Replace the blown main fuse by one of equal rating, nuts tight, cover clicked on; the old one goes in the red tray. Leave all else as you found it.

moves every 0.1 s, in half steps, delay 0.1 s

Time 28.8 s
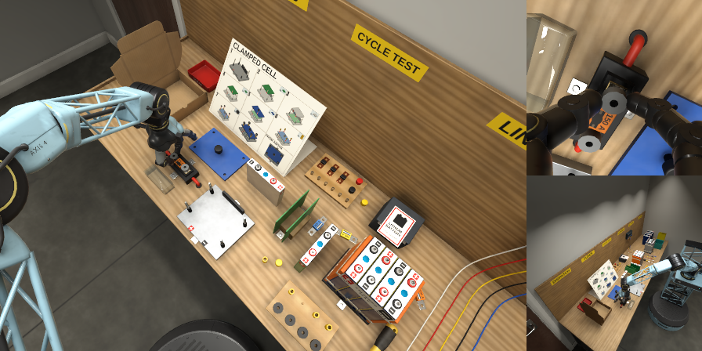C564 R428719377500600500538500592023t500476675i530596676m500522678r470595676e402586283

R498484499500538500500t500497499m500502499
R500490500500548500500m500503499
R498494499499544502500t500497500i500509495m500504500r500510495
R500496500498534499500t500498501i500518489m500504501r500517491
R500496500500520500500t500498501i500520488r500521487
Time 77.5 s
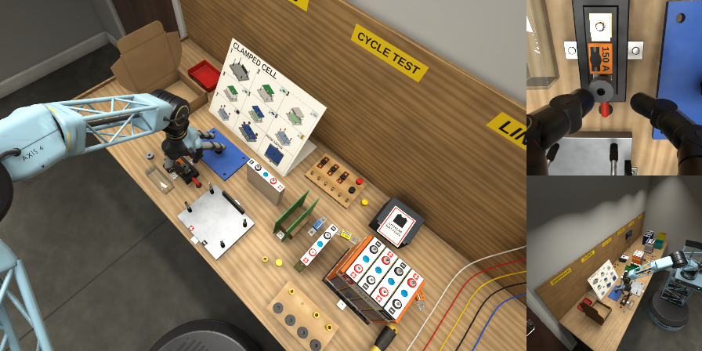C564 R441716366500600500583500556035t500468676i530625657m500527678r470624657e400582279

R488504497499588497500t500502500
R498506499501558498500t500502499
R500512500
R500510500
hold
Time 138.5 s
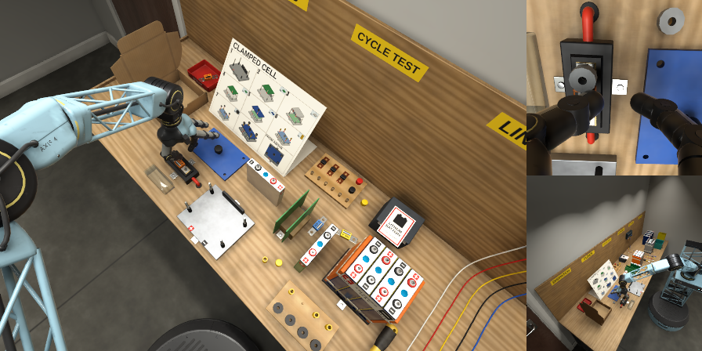C564 R436717378500600500572500570026t500477674i530624657m500527678r470623658e403587285

R464504507t500488504
R467506516t500489503
R476510520
R489508524t500496501
R496502527t500500499
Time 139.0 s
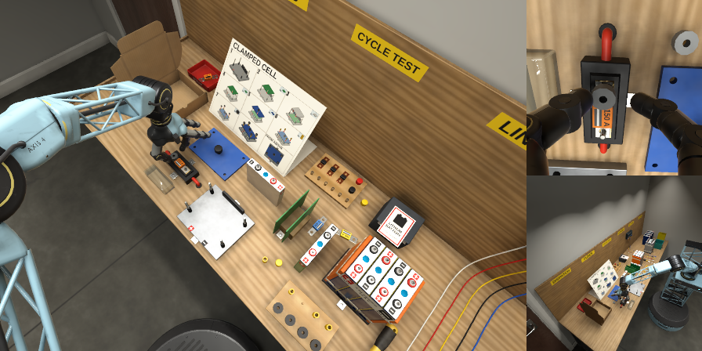C564 R429718381500600500571500570040t500464678i530624657m500527678r470623658e401589286

R507500525t500503499
R514500522t500505499
R522500518t500508499
R529498515t500511498
R538498509t500513498
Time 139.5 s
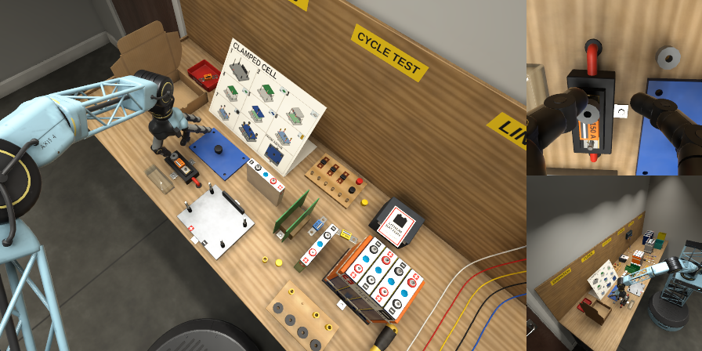C564 R430718386499600500572501569043t500460678i530624657m500527678r470623658e403593289

R546498500t500515497e515502506
R546500483t500513497e510494500
R534498468t500508498
R506498470t500500499
R489504470t500496501
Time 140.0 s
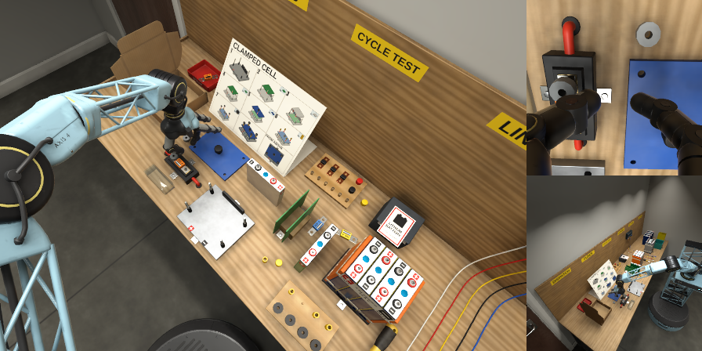C564 R439717384500600500572500569028t500476675i530624657m500527678r470623658e406590288

R483506476
R481502478t500494502
R475504483t500491503
R467504492t500488504
R463504501t500487504
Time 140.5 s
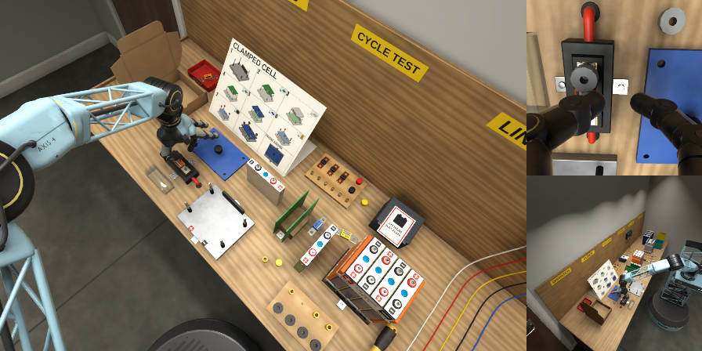C564 R435717378500600500572500570027t500477674i530624657m500527678r470623658e403587285

R463506511t500488503
R470508518t500490503
R482510522t500492502
R488508511500488500500
R491502484502466501500t500499500
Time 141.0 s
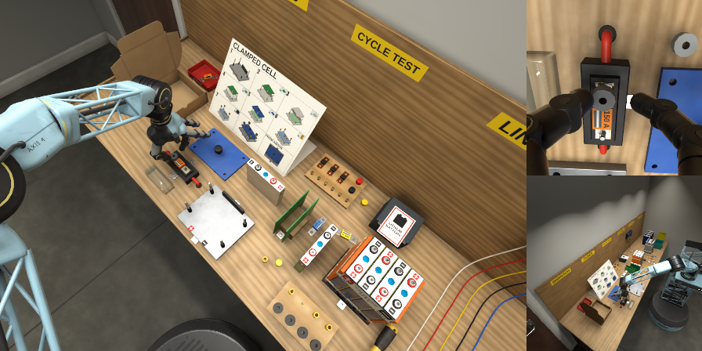C564 R428718381500600499571500571039t500464678i530624657m500527678r470623658e400589286

R495500472502452501500t500502499
R500506483502446501500t500506499
R499510497500456500500t500506499
R500508500t500505499
R498502499500496500500
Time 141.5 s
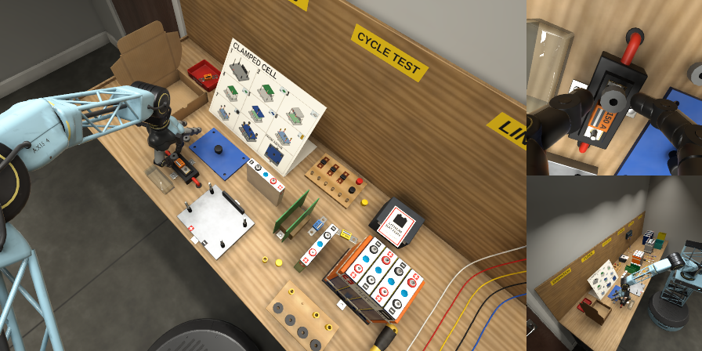C564 R428719377500600500537500593035t500468677i530624657m500527678r470623658e404585284

hold
hold
hold
Rt500502500m500498500r500501499
R500500500500498500500t500506500m500494500
Rt500509500
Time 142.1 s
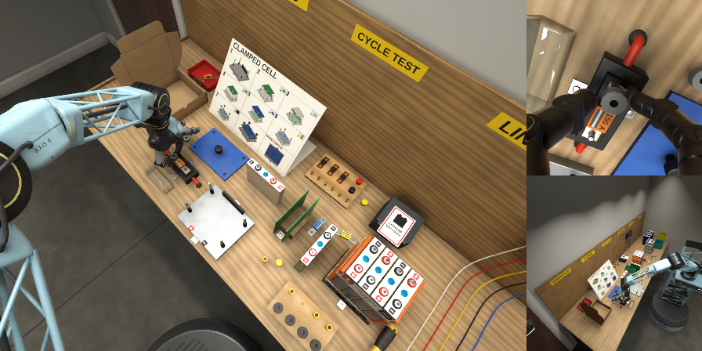C564 R428720377500600500537500593032t500471676i530624657m500526678r470623659e405585284

Rt500506500m500494500r500502498
Rt500501500m500494500
R500500500500506500500t500508497i500499501m500488496r500502498
R500500500500540500500t500522491i500494505m500467484r500499501
R498502499498576499500t500533483i500493506m500454471r500495504e461516500
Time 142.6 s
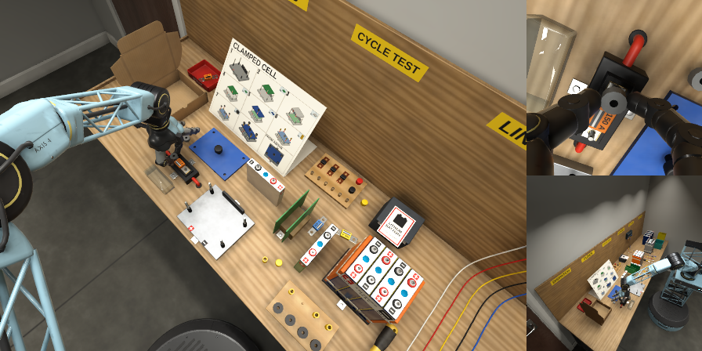C564 R428720377500600500541500591021t500476676i530624657m500521679r470622660e403586284

R498500499498592499500t500532484i500492506m500455472r500492507
R500498500501594498500t500529486i500492506m500457475r500491507
R500498500501576498500t500534482i500492506m500450468r500492506
R500498500500540500500t500536481i500492505m500448465r500494504
Ri500492505r500497502
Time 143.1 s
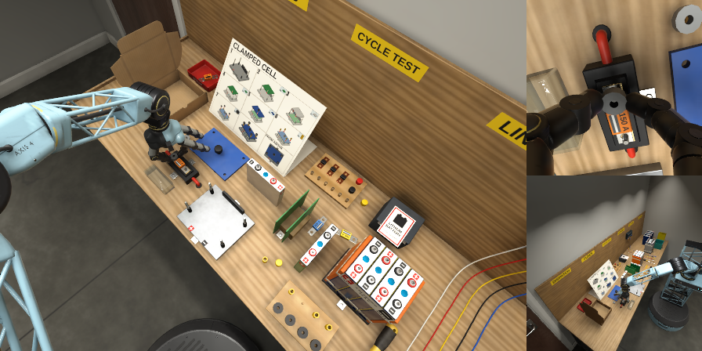C564 R428720377500600500592500540019t500478675i530612667m500520678r470610669e395589284

Ri500492505
R499498502i500492505
Rt500521491i500497502m500467484r500501499
R499498502500504500500t500502499i500503498m500496499r500501500
Rt500499500i500506496m500500501
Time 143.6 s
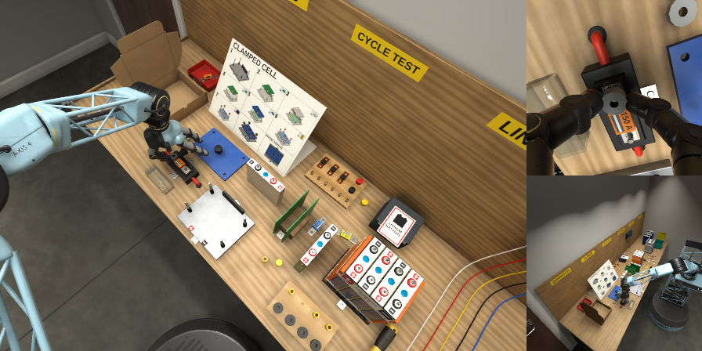C564 R428720377500600500592500538020t500477675i530603673m500520678r470605672e394589284

Ri500505497m500500499
Rt500500499m500500499
Rt500500499m500500499
R500500500500482500500t500497500m500502500
R501500498500444500500t500497500m500502500
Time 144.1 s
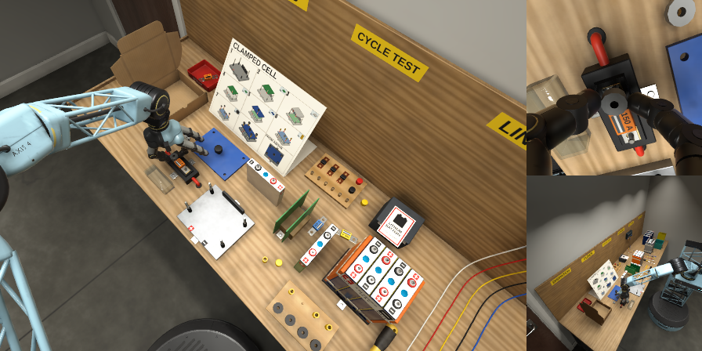C564 R427720377500600500591500542026t500474675i530608669m500524678r470606671e395589284

R501498498500416500500t500497500e530486502
R501498498499408502500t500499500i500505497m500502500r500505497
R500500500500410500500i500510493r500512492
R500500500500438500500i500512491r500512491
Ri500511492r500511491
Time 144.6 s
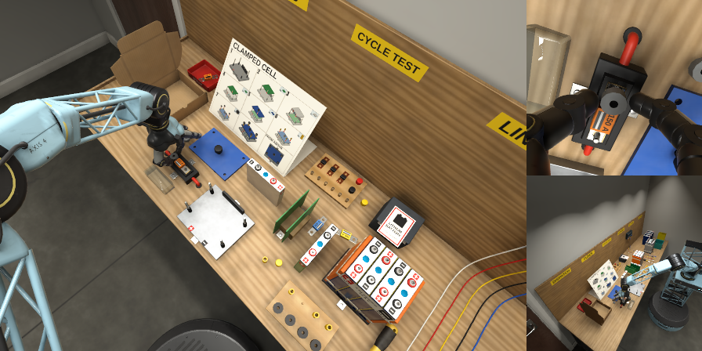C564 R428720377500600500539500592031t500472675i530616664m500526678r470615666e403585284

R497500501500496500500t500500501i500507494r500509492
Ri500504496r500509492
Ri500503498m500499500
Rt500503500m500495500
R501500498500500500500t500506500
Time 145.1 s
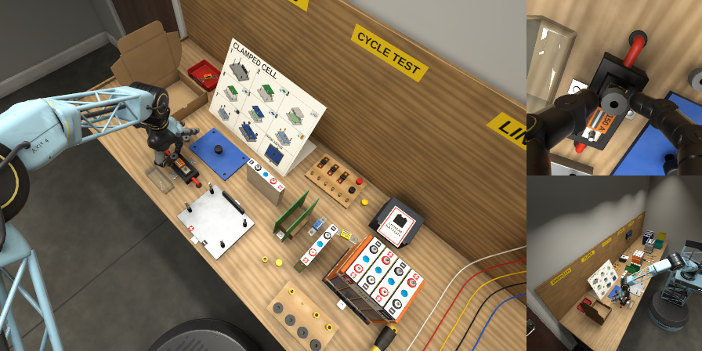C564 R427720377500600500537500593029t500472676i530625657m500525678r470621661e403585284

R501500498500498500500m500495500
Rt500505500m500499500
Rt500510496i500497502m500482493r500502498
R502500501500504500500t500524489i500494505m500462481r500499501
R502500501500532500500t500536480i500493506m500446465r500495504
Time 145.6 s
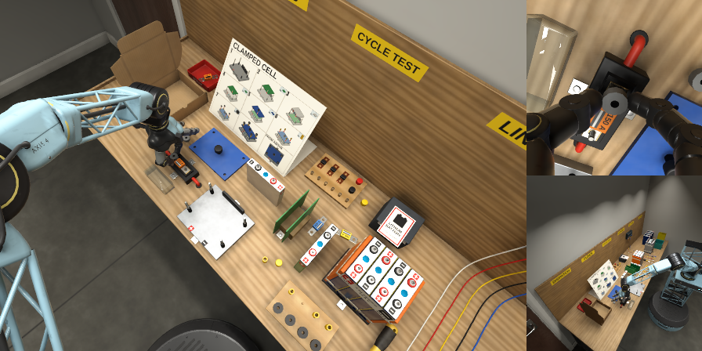C564 R427720377500600500537500593021t500477676i530622659m500521678r470620661e404585284

R500500500500570500500t500536480i500492506m500447465r500493505
R500498500500590500500t500537480i500492506m500447465r500492506
R499498502500594500500i500492506m500448466r500492506
R499498502500582500500i500492505r500492505e461520500
R500498500500548500500i500492505r500494504
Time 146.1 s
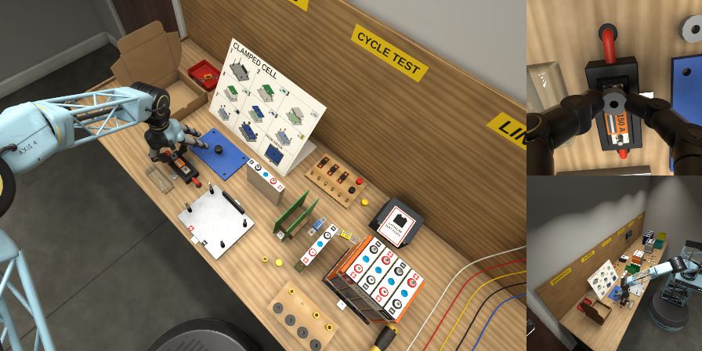C564 R428720377500600500589500545018t500478675i530611668m500519677r470609669e395589284

R500498500500518500500i500492505r500498501
Ri500492505r500496502
Ri500492505
Rt500524489i500496502m500463481r500498501
Rt500506498i500503498m500490497r500502499
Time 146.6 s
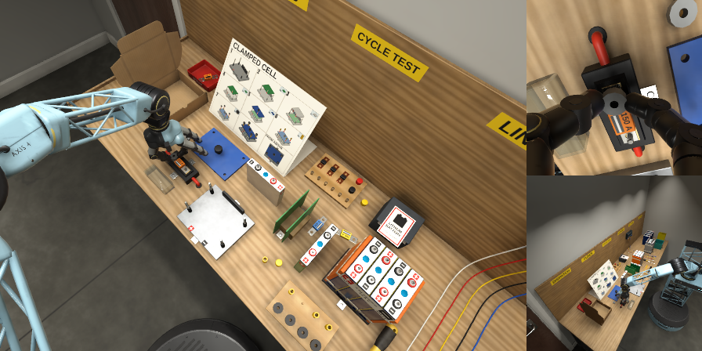C564 R428720377500600500592500539018t500478675i530600675m500519677r470603673e394590284

R500498500500506500500t500499500i500506497m500500501r500503498
Ri500505497m500501500
Rt500500499r500502499
Rt500500499m500500499
Rt500497499m500502499
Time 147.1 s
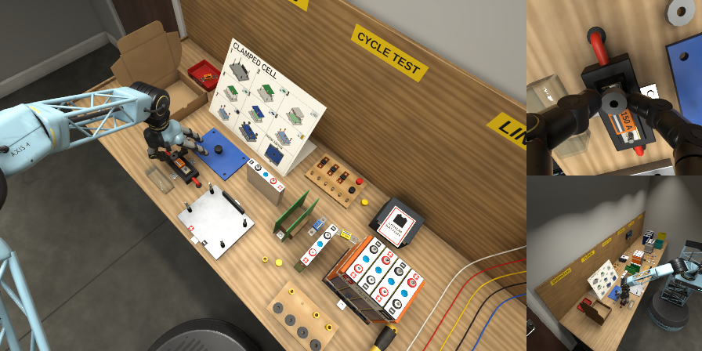C564 R428720377500600500593500537024t500475675i530605671m500522678r470607671e394590284

Rt500494500i500509495m500506500r500507495
Rt500493501i500514491m500507500r500512491
Rt500496501i500515489m500505501r500512491
Rm500502501r500511491
R500494500i500507494r500507494
R500478500r500505496
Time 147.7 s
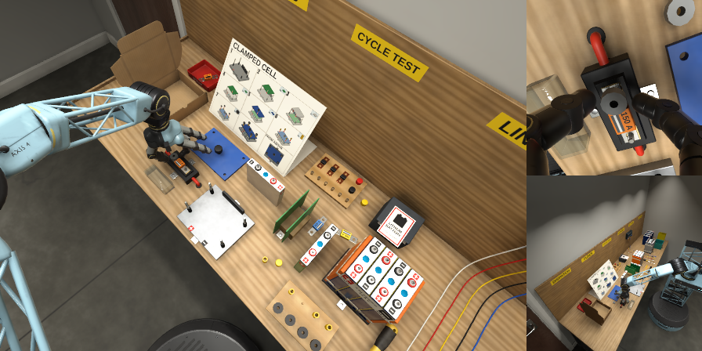C564 R428720377500600500593500537036t500469676i530620661m500529678r470620660e394590284

R501464503500498500500i500503497
R502462511500492500500r500501499
R505470525500482500500
R512478550500468500500i500501499
R518488568499454502500r500501499
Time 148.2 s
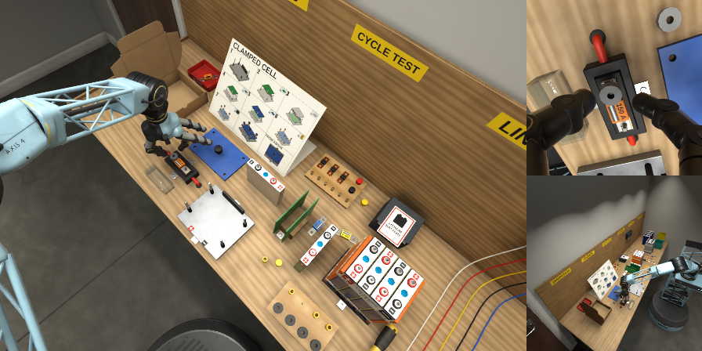C564 R428711381500600500589500546036t500469676i530624657m500529678r470624658e397589284

R522502585499444502500
R522514585500442500500
R517530567502454501500
R512542547502470501500
R505542525502484501500
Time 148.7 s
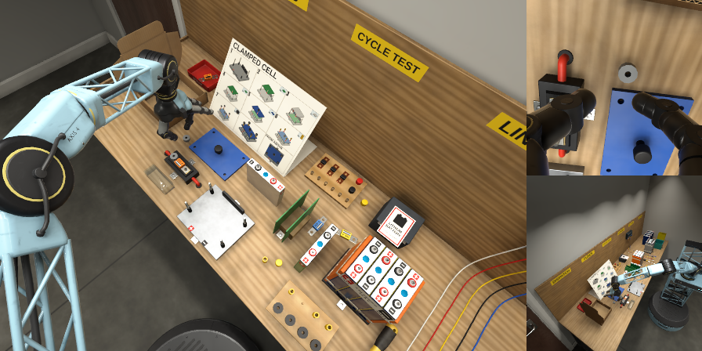C564 R433715401500600499559501580036t500469676i530624657m500529678r470624657e410606297

R502534511503494499500
R499518502503498499500
hold
hold
hold
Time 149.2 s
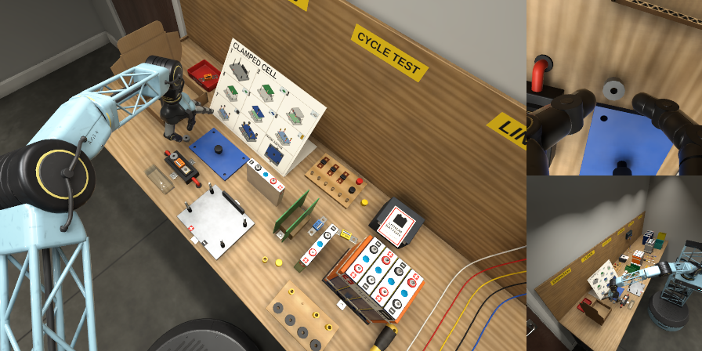C564 R434721403500600500555500584036t500469676i530624657m500529678r470624657e411609298

R501516498
R501534498
R501540498
R500532500
R500516500
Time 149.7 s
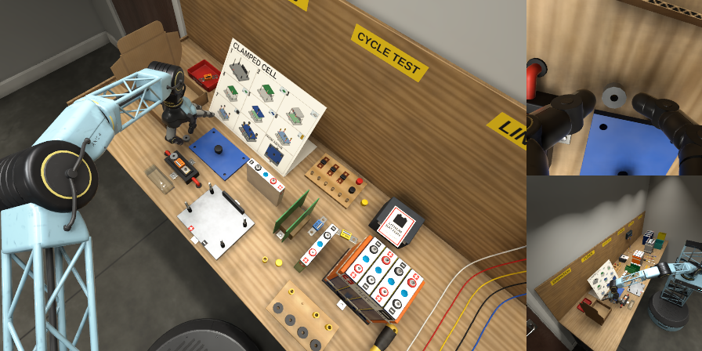C564 R434727403500600500555500583036t500469676i530624657m500529678r470624657e411612299

hold
hold
Rt500501500m500497499
R500500500500498500500t500505500m500494499
Rm500494500
hold
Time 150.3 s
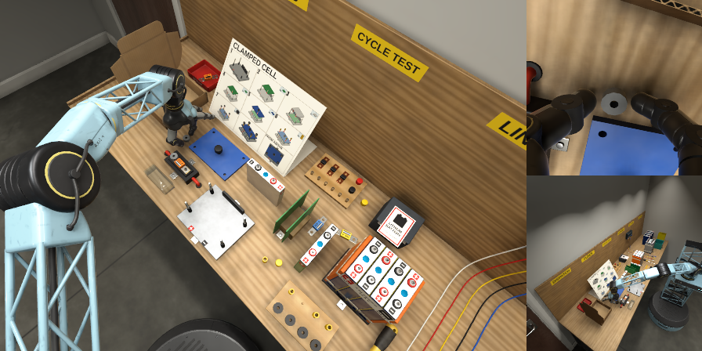C564 R434729403500600500554500584030t500471676i530624657m500525678r470624657e411613299

Rt500504500m500496500
Rt500504500m500496500
Rt500504500
Rt500502499i500499501m500495498r500499501
Rt500507498i500496504m500487495r500494505
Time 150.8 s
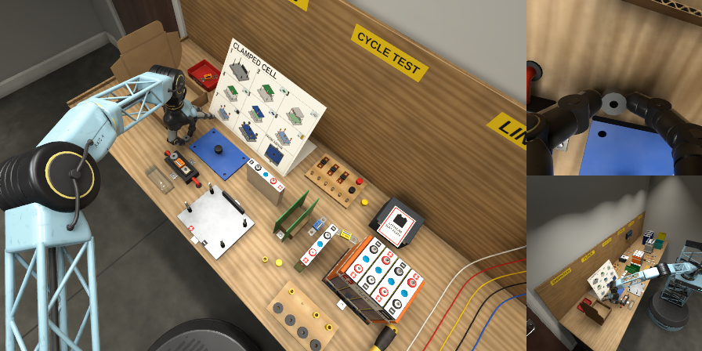C564 R434729403500600500554500584022t500476676i530624657m500521678r470624657e411613299

Rt500512495i500493506m500479491r500493506
Rt500513495i500492506m500479491r500492506
R501500498500502500500t500514495i500492506m500479492r500492506
Ri500492506r500492506
R500498500i500492505r500492505
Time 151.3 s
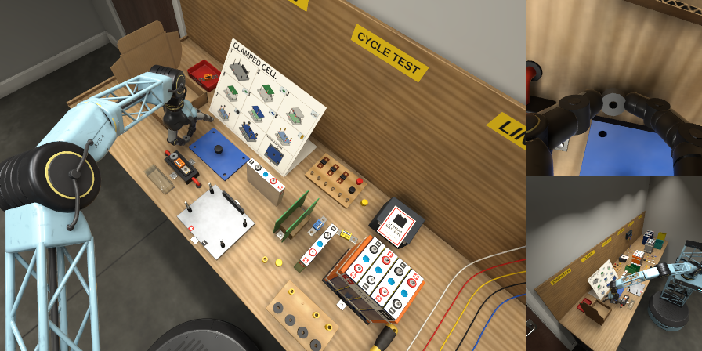C564 R434729403500600500555500583019t500477675i530614665m500519677r470614666e411613299

Ri500492505r500492505
Ri500492505r500492505
Ri500492505r500492505
R500498500i500492505r500492505
R500482500i500491504r500492504
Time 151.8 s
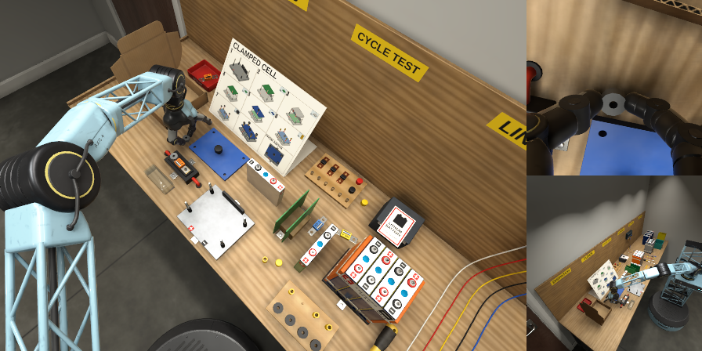C564 R434728403500600500555500583019t500477675i530601674m500519678r470601674e411612299

R499462497
R502438487e491458482
R504428473500496500500i500498501r500497501e488440472
R504432452500492500500e486422461
R507446430500490500500e486412454
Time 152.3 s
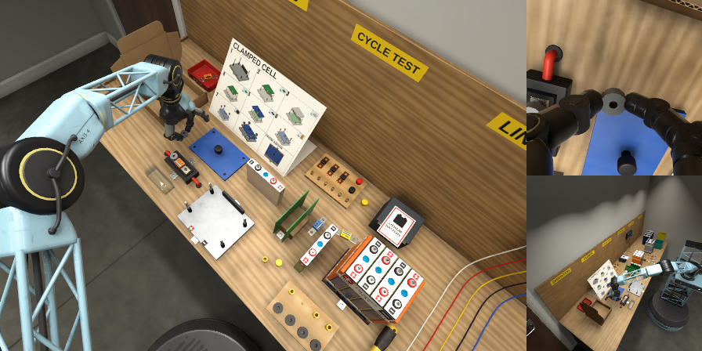C564 R434714397500600501553499585019t500477675i530595676m500519678r470595676e409599293

R511468406499488502500e486408447
R513486390497486501500e491410443
R513502393498488499500e495426448
R510512407498488499500
R506522434
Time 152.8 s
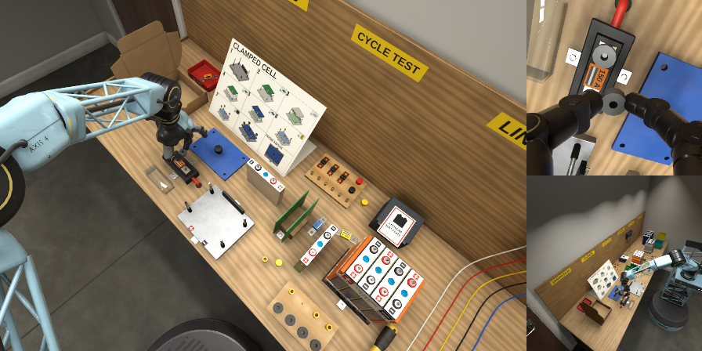C564 R438711371500600501543499590019t500477675i530595676m500519678r470594676e407577279

R504526462497494501500
R503518485
R502506497498500499500
R500500500
hold
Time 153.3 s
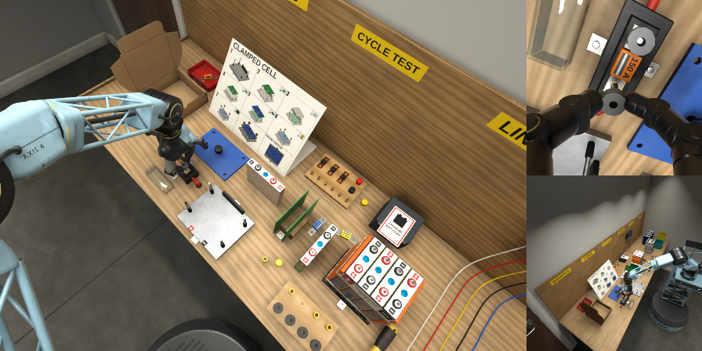C564 R438714366500600500541500591019t500477675i530594676m500519678r470594676e407576278

hold
hold
R500500500
R500504500
R500508500
R500510500
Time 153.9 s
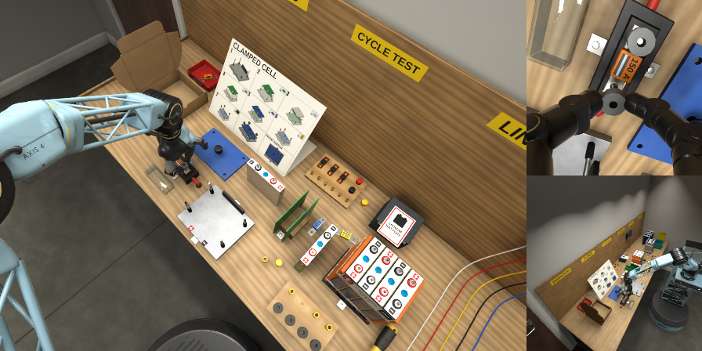C564 R438715366500600500541500591019t500477675i530594676m500519678r470594676e407577279

R500510500
R500508500
R498508499
R498510499
R500508500
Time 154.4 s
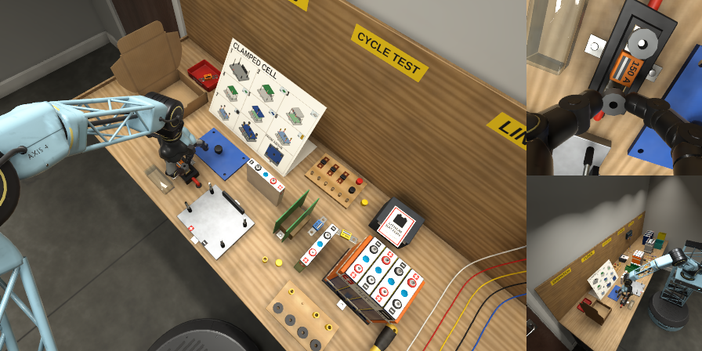C564 R438718366500600500541500591019t500477675i530594676m500519678r470594676e407578280

R500504500
hold
hold
R501500498500536500500
R501500498500572500500
R501500498500586500500
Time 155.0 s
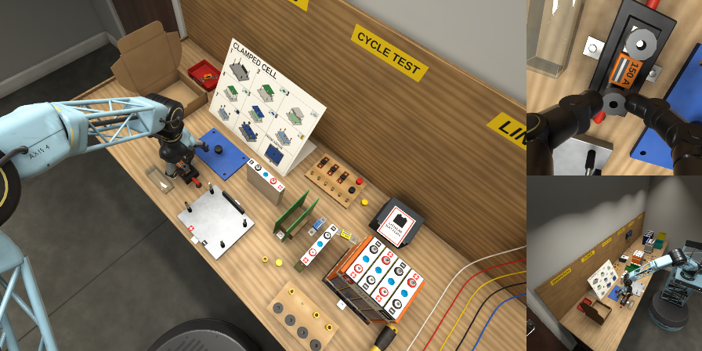C564 R438719366500600500556500583019t500477675i530594676m500519678r470594676e404579280

R498500499500586500500
R498500499498586499500
R500500500498582499500e459524503
R500500500500552500500
hold
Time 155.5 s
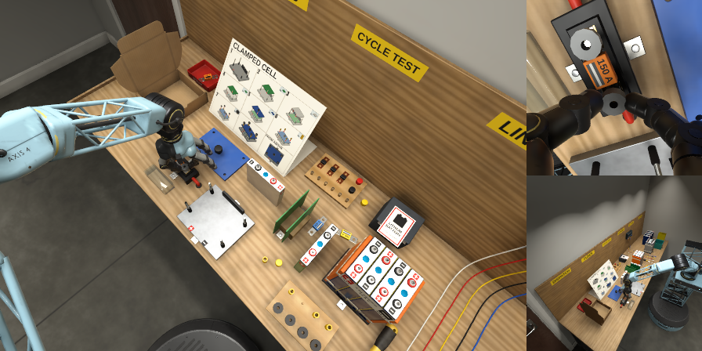C564 R438719366500600500598500520019t500477675i530594676m500519678r470594676e395584281

hold
hold
Rt500507498m500489496
R498500499500498500500t500499500m500499500
Rm500501500
R498500499500498500500t500499500
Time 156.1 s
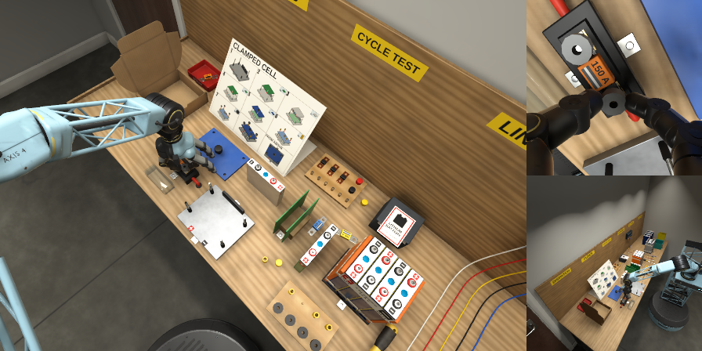C564 R438719366500600500598500518022t500476675i530594676m500521678r470594676e395584280

R500494500500492500500t500499500m500500499
R500488500500484500500t500499500
R500488500500470500500t500495500m500503500
R501492498500454500500t500496500m500504500
R500494500500446500500t500498500
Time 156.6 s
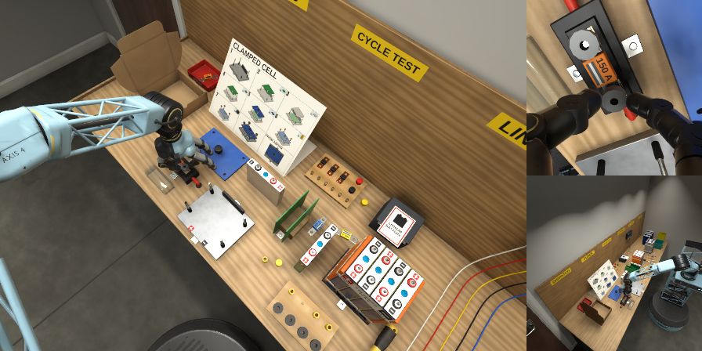C564 R438717366500600500594500535027t500473676i530594676m500523678r470594676e398581279

R503496499500446500500t500499500i500511494r500511494
R500496500499454502500i500517491r500517491
R500496500499468502500t500499500i500517491m500501500r500517491
R500498500500484500500i500516490r500519488
Ri500514490r500514490
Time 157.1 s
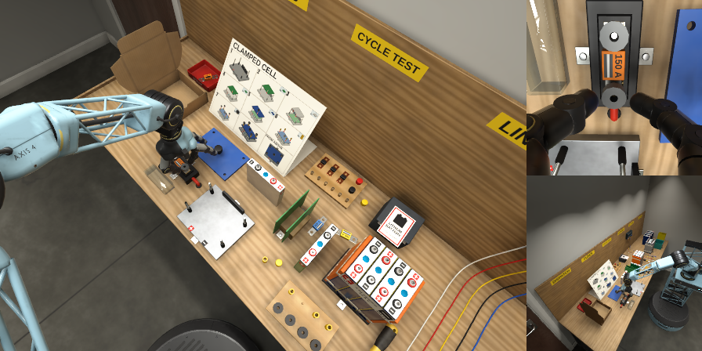C564 R438716366500600500572500569032t500472676i530611668m500526678r470611668e403579279

Ri500511491r500510491
Ri500507494r500505495
Rr500503497
Ri500504496r500503497
R505500503r500503497
